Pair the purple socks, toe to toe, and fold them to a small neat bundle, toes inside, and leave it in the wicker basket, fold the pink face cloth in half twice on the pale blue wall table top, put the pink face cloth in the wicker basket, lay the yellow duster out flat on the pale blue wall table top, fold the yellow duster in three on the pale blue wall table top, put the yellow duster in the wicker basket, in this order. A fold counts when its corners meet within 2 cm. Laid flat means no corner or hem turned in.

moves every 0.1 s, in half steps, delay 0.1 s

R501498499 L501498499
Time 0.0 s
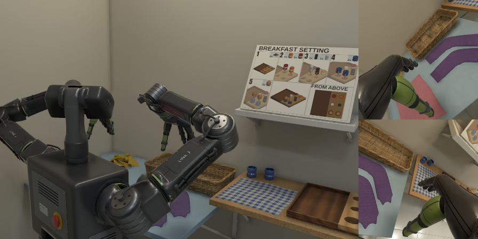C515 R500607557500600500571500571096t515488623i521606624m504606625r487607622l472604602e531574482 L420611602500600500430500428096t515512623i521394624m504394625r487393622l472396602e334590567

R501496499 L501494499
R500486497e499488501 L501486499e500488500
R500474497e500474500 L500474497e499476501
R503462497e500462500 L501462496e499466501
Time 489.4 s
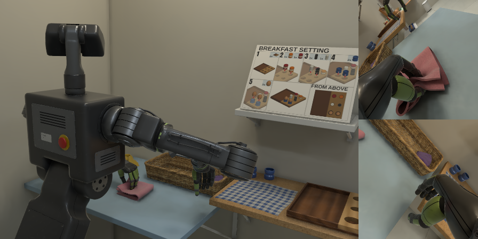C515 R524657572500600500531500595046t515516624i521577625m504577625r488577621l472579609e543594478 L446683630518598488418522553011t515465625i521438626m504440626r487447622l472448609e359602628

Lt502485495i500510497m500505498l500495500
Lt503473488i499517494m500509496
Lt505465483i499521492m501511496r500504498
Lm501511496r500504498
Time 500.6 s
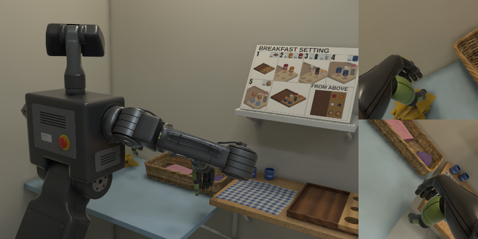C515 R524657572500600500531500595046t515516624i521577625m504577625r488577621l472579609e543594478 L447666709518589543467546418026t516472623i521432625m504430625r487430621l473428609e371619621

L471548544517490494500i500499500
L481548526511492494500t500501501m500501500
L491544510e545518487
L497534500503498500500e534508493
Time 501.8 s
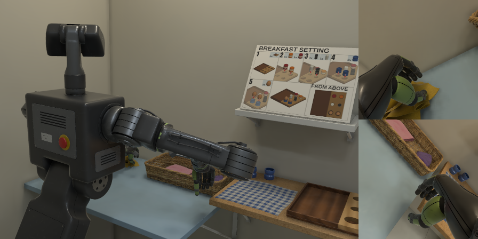C515 R524657572500600500531500595046t515516624i521577625m504577625r488577621l472579609e543594478 L442680716518584552474555421030t515475625i521431625m504431625r487430621l473428609e382626616

L497504497
L497500500
L500500500
L500500500
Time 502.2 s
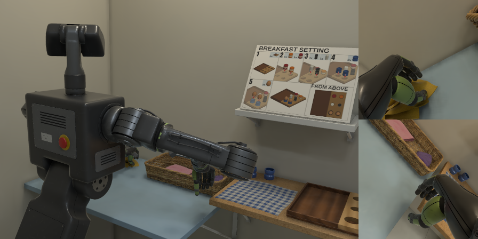C515 R524657572500600500531500595046t515516624i521577625m504577625r488577621l472579609e543594478 L442681716518584551472554420030t515475625i521431625m504431625r487430621l473428609e383626616

L500500500
L499500501t500501500
hold
L499500499t500502500
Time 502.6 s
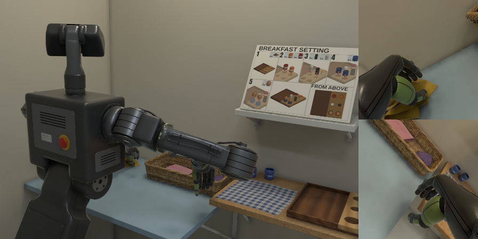C515 R524657572500600500531500595046t515516624i521577625m504577625r488577621l472579609e543594478 L443682717518584551472554420028t515474624i521431625m504431625r487430621l473428609e385626616

Lt500503500
hold
Lt500504500
Lt500504501
Lt500505501
L497500494
L495500479496502502500
L494504459490504505500t500505501
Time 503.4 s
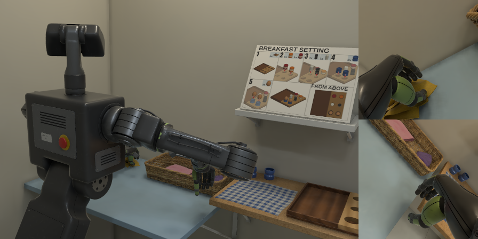C515 R524658572500600500531500595046t515516624i521577625m504577625r488577621l472579609e543594478 L443682716518584551472554420029t515474624i521431625m504431625r487430621l473428609e382626616

L493512442483506506500
L492518428478506510500t500506501
L491522421475508510500
L491524418475508510500t500511502
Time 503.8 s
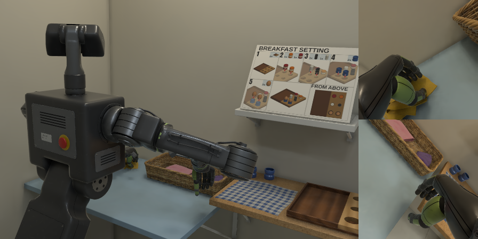C515 R524657572500600500531499595046t515516624i521577625m504577625r488577621l472579609e543594478 L441683705515590541468544416025t515471623i521431625m504431625r487430621l473428609e372625617

L492526417478508510500t500514503
L493526415481508509500t500517503
L495528411483508506500t500520503
L494528408486510506500t501523504
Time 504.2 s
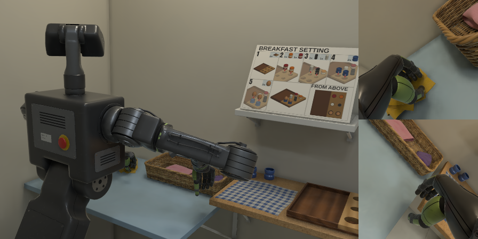C515 R524657572500600500531500595046t515516624i521577625m504577625r488577621l472579609e543594478 L440684689512595527460530413019t514465622i521431625m504431625r487430621l473428609e361623616

L494528408486510506500t501526504
L496528407489508506500t502529504
L499528407490508505500t502531504
L499528407492508506500t503533504
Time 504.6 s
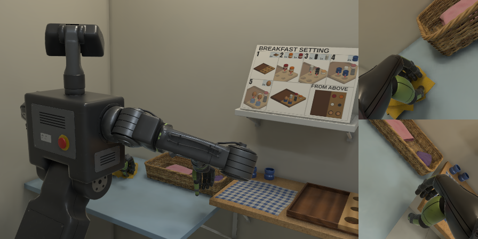C515 R524657572500600500531499595046t515516624i521577625m504577625r488577621l472579609e543594478 L440684671511597520454523414020t514465622i521431625m504431625r487430621l473428609e353624613

L500528405493508505500t504533503
L503530405492508503500t505533502
L510530406492508503500t506532501
L515528406493506505500t507530501
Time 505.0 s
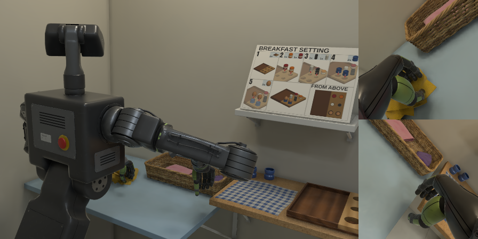C515 R524657572500600501531499595046t515516624i521577625m504577625r488577621l472579609e543594478 L441683653510598517449520416028t512473623i521431625m504431625r487430621l473428609e349626610

L520528407493506505500t505506502i500501500m500501500r500506500l500506500
L524526411494506503500t505491499i500504499m500502499
L531522412496506502500t506480496i500508498m500504498
L537516418t507483496i500509498m500505499
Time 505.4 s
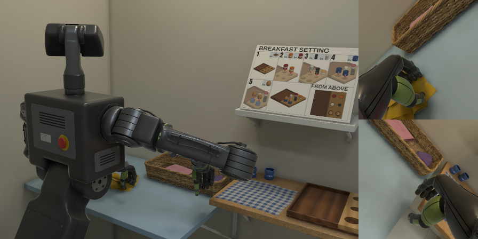C515 R524657572500600500531499595046t515516624i521577625m504577625r488577621l472579609e543594478 L446683636508599513445515418027t510474623i521432625m504431625r487434621l473432609e351630606

L539508422499504499500t504495500i500505499m500503500r500501500l500501500
L540504423499506501500t502505503i500500501r500502500l500502500
L540506423499506501500t500508503m500501501r500504500l500504500
L539508422497506500500t500509503
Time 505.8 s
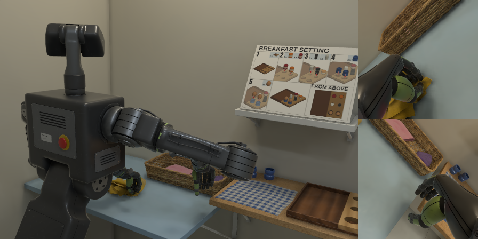C515 R524657572500600500531500595046t515516624i521577625m504577625r488577621l472579609e543594478 L456684617508599512441514420007t515459620i521439624m504436624r487437621l472435609e361639599

L540510423497506500500r500503500l500503500
L540510426499508501500t500509504i500499501
L542510427499510501500t501509504
L541510432499510501500r500501500l500501500
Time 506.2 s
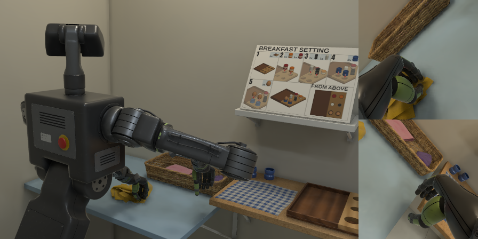C515 R524657572500600500531500595046t515516624i521577625m504577625r488577621l472579609e543594478 L465684602509599511437514423009t514460621i521437625m504436625r487440621l472439609e370645593

L533510443499510501500m500501501r500502500
L521510459499508501500i500501500l500502500
L509510476r500502500
Lm500501500
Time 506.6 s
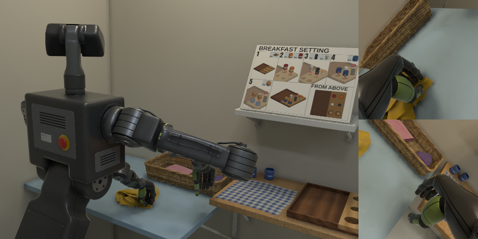C515 R524658572500600500531500595046t515516624i521577625m504577625r488577621l472579609e543594478 L472683592509599510433513427009t513461622i521437625m504437625r487442621l472440609e376647589

Lm500501500l500501500
Lr500501500
Rt500506500i500495500m500495500r500495500l500494500 L494506497
L497486500
R497498500t500506500i500495500m500495500l500494500 L499462507i500501500m500501500r500501500
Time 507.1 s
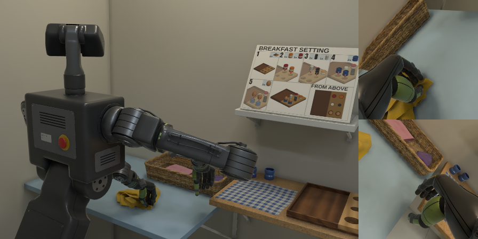C515 R524658572500600500531500595043t515518625i521576625m504576625r488576621l472578609e543594478 L472683591509599510433513427009t513462622i521438625m504438625r487443621l472441609e376647589

R487502502500502500500t500501500i500499500m500499500r500496500 L492448520499500501500t500503501l500501500e504486525
R475508504t500508498i500496499m500498499 L476450529496500504500t500508500i500493500m500492500r500488500l500489500
R459516509500504500500t500502500i500498500m500498500 L452460543493500505500t500507500i500492500
R445522512500506500500t500506499i500497500 L432468551490500508500r500489500l500490500
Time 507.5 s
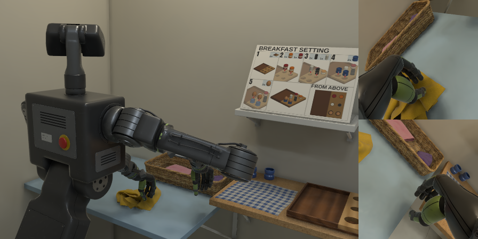C515 R522659572500600500531500595033t515524624i521571625m504571625r488570621l472572609e543595480 L470674595507599508433510427018t515470624i521437625m504437625r487442621l472440609e376644593

R433524517500506500500t501511498i500494499m500497500 L423474554489500509500r500495500l500495500
R426526519500506500500t500498500i501500500m500499500e488546554 L426478549489500509500
R427526523501504499500i500502500 L436488534490500508500
R432522524504502498500i500503501 L449496521495500506500
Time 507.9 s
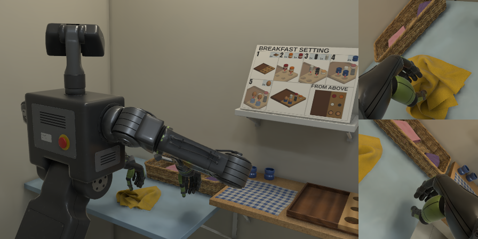C515 R509664576500600500536500593020t516532623i521566624m504568625r488570621l472572609e541604489 L455669606501600500432501427030t515475624i521431625m504431625r487430621l472429609e363638601

R432518524504502498500 L457502512495500506500e461478513
R432516524506502497500m500501500 L462504506496500504500
R430516526506502497500 L463506505496500504500
R430516526506502497500 L463508505496500504500
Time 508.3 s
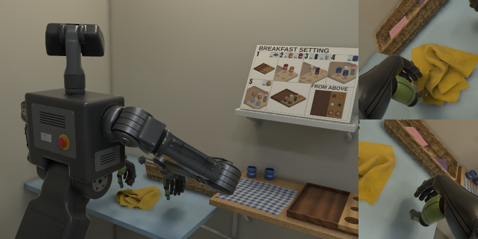C515 R494669583501600504537496593029t515525624i521569625m504569625r488570621l472572609e536616501 L445669610496600496432495427030t515476624i521431625m504431625r487430621l472429609e354634604

R432516527507502498500e459540554 L465508503496500504500
R436516526506502500500 L468506503494500503500
R449512521504502498500 L473504503
R462508512 L480502501499500501500
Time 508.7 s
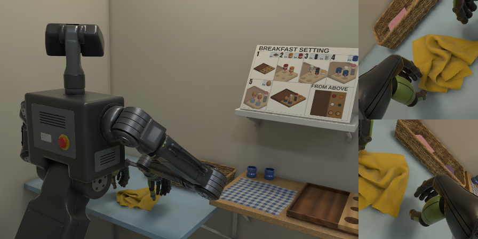C515 R478673590503600508539491592030t515525624i521569625m504570625r488570621l472572609e525627514 L436672611493599492432490427030t515476624i521431625m504431625r487430621l472429609e345630604

R482504505501500499500 L491500498
R494500500 L497498497
hold
L501498499
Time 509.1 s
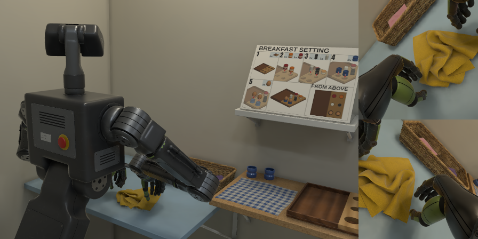C515 R474674592504600509539490592030t515525624i521569625m504570625r488570621l472572609e523628516 L434672611493599492432489427030t515476624i521431625m504431625r487430621l472429609e344629604

hold
hold
R501508499 L500510500500490500500
R503518500501500501500 L500522500500480500500
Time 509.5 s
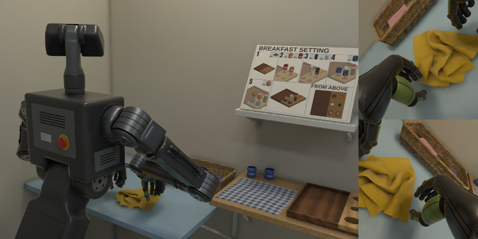C515 R474674592504600509539490592030t515525624i521569625m504570625r488570621l472572609e523628516 L434672612493599492433489427030t515476624i521431625m504431625r487430621l472429609e344629604

R506524500 L501528499501474501500
R506524500 L501528501501474501500
R504522501 L501524501500476500500
R503516500 L500520500500482500500
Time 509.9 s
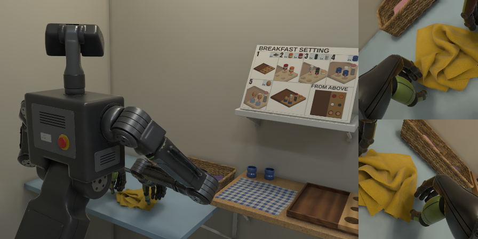C515 R475680592504600509539490592030t515525624i521569625m504570625r488570621l472572609e522629514 L435679612494599491448489415030t515476624i521431625m504431625r487430621l472429609e347634600

R501508499501500499500 L501510499501490501500
L500502497
hold
hold
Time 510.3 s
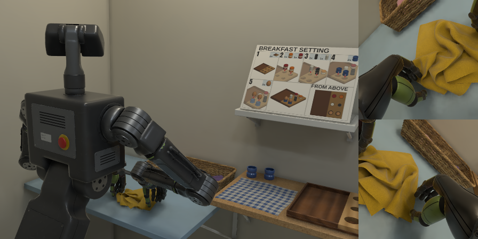C515 R476682592504599510539489592030t515525624i521569625m504570625r488570621l472572609e522630514 L435681612494599491454489412030t515476624i521431625m504431625r487430621l472429609e349636597

hold
R499500499 L499502499
R499504499 L499504499500502497500
R499506499 L499506499
R499504499 L501504499
R500504497 L501504499
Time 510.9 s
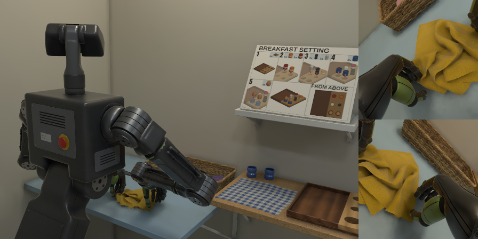C515 R476683592504599510539489592030t515525624i521569625m504570625r488570621l472572609e521631514 L435682612495599490453489412030t515476624i521431625m504431625r487430621l472429609e348636597

R500504497 L500502497
R501502499 L500502497
R500502500 L499502499
Rt500500501 L499504499
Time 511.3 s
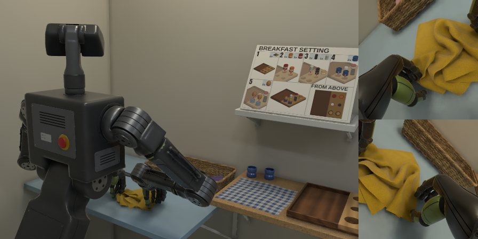C515 R476684592504599510539489592030t515525624i521569625m504570625r488570621l472572609e521631513 L435683612495599491453489412030t515476624i521431625m504431625r487430621l472429609e348636597

R500502497
hold
Rt500499500
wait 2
R507502493 L493502505
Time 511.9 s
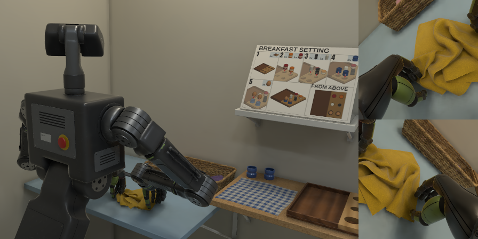C515 R476684592504599510539489592030t515525624i521569625m504570625r488570621l472572609e521631514 L435683612496599491453490412029t515476624i521431625m504431625r487430621l472429609e348636597

R519500485 L483500522499502501500
R529500477 L475500537499504501500
R534502472t500498501 L470502545500504500500i500498501m500498501
R533502470 L475502551501508501500
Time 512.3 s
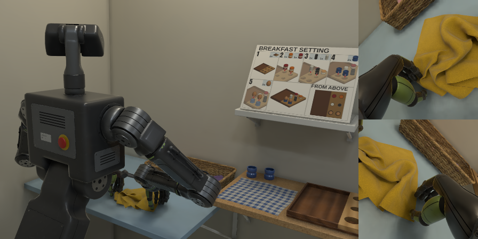C515 R480684589504599510539489592029t515525624i521569625m504570625r488570621l472572609e524630510 L431683618495599491451489413029t515476624i521432625m504432625r487430621l472429609e345633598

R527504470 L488502554501512501500
R519504474 L505504556500516500500
R509504478t498496500 L519504553499520501500i501497500
R501504482 L532506548499522501500i501496500m499497501
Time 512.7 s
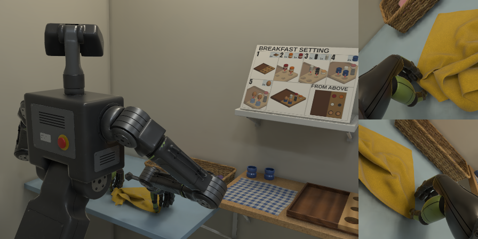C515 R485684583504599510539489592028t516526625i521569625m504570625r488570621l472572609e527627503 L431683630494599492442490419029t515476624i521433625m504432625r487430621l472429609e342628603

R495504482t498495500 L539506544500522500500
R492504485 L542506541500522500500i500495501
R490504488t499495501 L544506538500520500500i500495501
R487504488 L546506536500520500500m500495501
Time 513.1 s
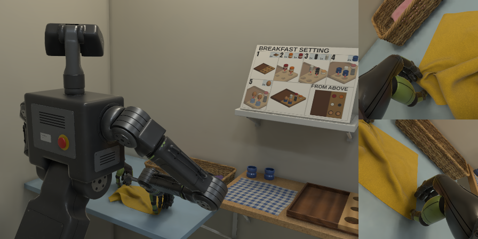C515 R484684581504599510539489592029t515526624i521569625m504570625r488570621l472572609e527627501 L439684639492599493429490430028t515476624i521432625m504432625r487430621l472429609e349627608

R483504489t500495501 L548506533500522500500i500494502m500495502
R481504491t500495501 L544506529500520500500
R485504492t501495501 L536508522499516501500
R491504495 L523508513499510501500m500496502
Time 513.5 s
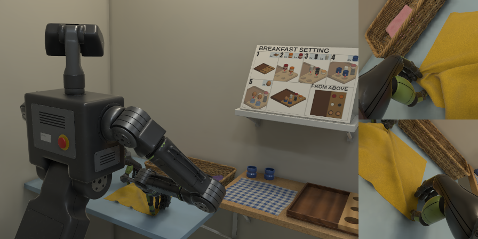C515 R480684579504599510539489592029t513525624i521569625m504570625r488570621l472572609e526629501 L450683646492599494420490441030t515476624i521432626m504431625r487430621l472429609e359627613

Rt502495501 L509508505i500494501
R496504496 L500508500
Rt502494501
hold
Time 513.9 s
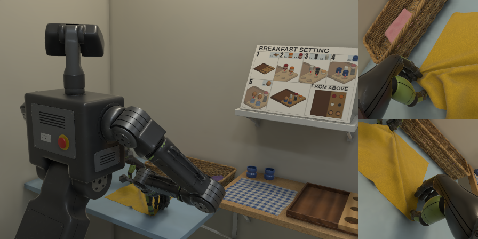C515 R480684579504599510539489592030t514525624i521569625m504570625r488570621l472572609e525629501 L452683648492599494418490444030t515476624i521431626m504430625r487430621l472429609e363626614

Rt502495501
Rt502495501 L496496496t500508500i500486500m500488501r500493500l500492500
L491472495499502501500i500485499m500486500
L487458496500510500500t500506500i500490499m500488500r500494500
L483458498501520496500i500502499m500499499
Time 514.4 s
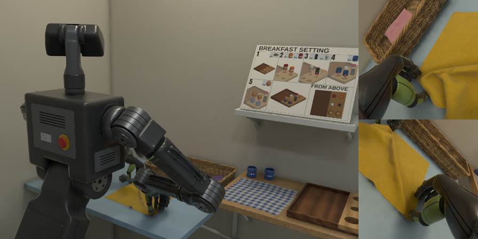C515 R480684579504599510539489592031t514524624i521569625m504570625r488570621l472572609e525629501 L451681647491599494418489444046t515481624i521419626m504421626r487425621l472422609e362626615

L483472498501530493500i500506500m500505499
L484482499502534491500
L486488501500534492500m500504500
Rt502497501 L485490502500536492500
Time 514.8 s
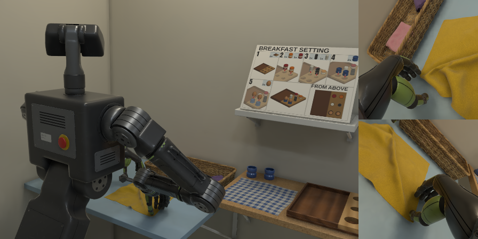C515 R480684579504599510539489592031t515523625i521569625m504570625r488570621l472572609e525629501 L448675647495600497408494462046t515483624i521422625m504421625r487423621l472421609e355621617

L485492502502536491500
L483492501502534491500
L484490499501534490500
Rt502497500 L485492502500536492500
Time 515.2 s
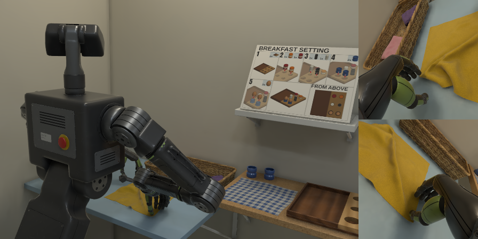C515 R480684579504599510539489592031t515524625i521569625m504570625r488570621l472572609e525629501 L444673648501600498400501492045t515483624i521423625m504423625r487423621l472421609e351617618

L486492501501536493500
L486490501502536491500
L486492501502534491500
Rt502498500 L489492501501528493500
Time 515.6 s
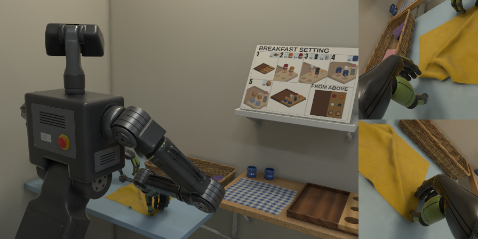C515 R480684579504599510539490592031t515523624i521569625m504570625r488570621l472572609e525629501 L441672649506600497402507516045t515483624i521423625m504423625r487423621l472421609e351617618

Rt502498501 L493494499501520496500
hold
hold
hold
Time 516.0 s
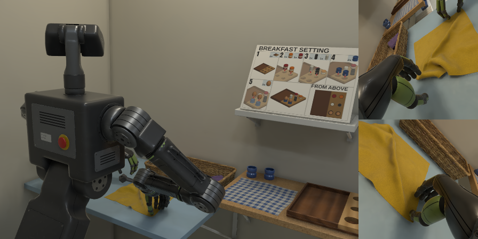C515 R479684579504599510539490592031t515524624i521569625m504570625r488570621l472572609e525629501 L440671649510599497405510531045t515483624i521423625m504423625r487423621l472421609e352617618

Rt502498500
R499502499t502490500i500508500m500507500r500508500l500507500 L497500492500494503500
R499498499t502488500 L491500481500480503500
R500494497t502488500i500506500r500506500 L486500471500470503500
R498492496t501492500 L484500464500466503500
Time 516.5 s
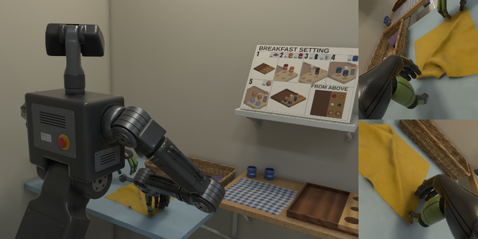C515 R480684579504599509539490592042t516518624i521575626m504575625r488576621l472578609e525629501 L439672647508600497403509524045t515483624i521423625m504423625r487423621l472421609e349617617

R500492497t499498500 L484502461500464503500
R500492500t498503500 L485502460500464503500
R500492500t498505500 L487502461500464503500
L487502461500464503500
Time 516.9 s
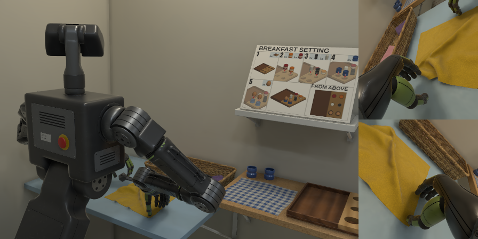C515 R479682579504599510539490592049t516512624i521577626m504576625r488577621l472579609e526629501 L435672640507600500400507497045t515483624i521423625m504423625r487423621l472421609e339614613

R500494500499502501500 L488502462499464501500
L491502462497464503500
R500496500497502500500t500501500 L494502462499464504500
R500496500496504502500 L497504465499462504500
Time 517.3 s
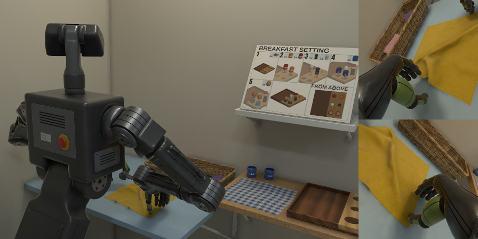C515 R479681579504600509540490591046t515516624i521577626m504577625r488577621l472579609e526629501 L432673632505600501405505470045t515483624i521423625m504423625r487423621l472421609e333616608

R499496501494504503500 L498504466499462504500
R499498501494504503500 L500504465499464504500
R499500501494504503500 L500504465499464504500
R499500501494506503500 L500504467497464503500
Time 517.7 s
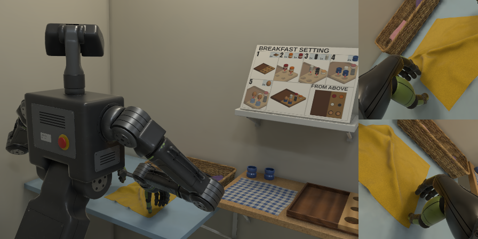C515 R479681579502600505542495590045t515516624i521577626m504577625r488577621l472579609e525629503 L431674625502600501417502444045t515483624i521423625m504423625r487423621l472421609e334623602

R497498503494506503500 L500508467497464503500
R497498503494504503500 L501512466499464504500
R500500503496504502500 L502520472500472503500
R500500500497502500500 L501530484
